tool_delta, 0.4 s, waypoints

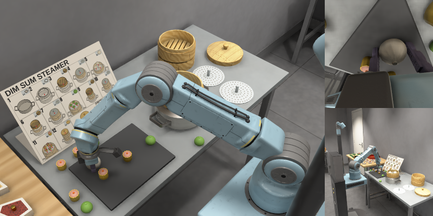R -238 1059 763, 0 100 -1, -27 0 96, 54. Base. Camera 1085, 0 70 71, 100 -1 0

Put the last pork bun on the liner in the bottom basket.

R500500500500500500497
